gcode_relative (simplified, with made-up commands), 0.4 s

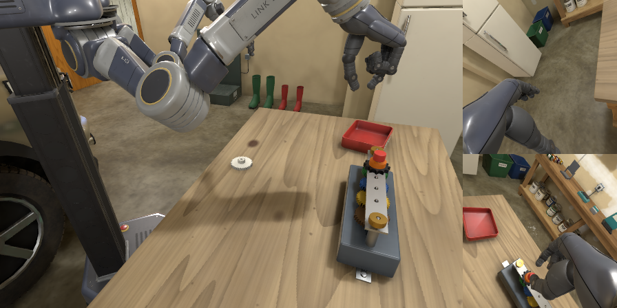R 563 -514 255, 1 0 -100, 96 -28 1, 7, tips 15 30 122, 16 61 123, 6 43 73, -10 41 65, -21 39 59. L 541 133 186, 0 0 -100, -100 0 0, 96, tips 15 12 123, 21 -106 124, 4 -106 125, -13 -107 122, -28 -104 102. Base. Camera 174 -912 429, 25 81 -53, 95 -32 -5

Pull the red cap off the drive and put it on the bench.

T1 G91 G1 X6.7 Y-58.2 Z-15.7 A0.0 B-0.4 C-3.6 S19.0
T1 M100 (thumb) -2.1 -24.5 8.2
T1 M100 (index) -4.3 25.5 8.5
T1 M100 (middle) 0.0 0.0 3.1
T1 M100 (ring) 0.0 0.1 2.9
T1 M100 (little) 0.5 0.0 3.2
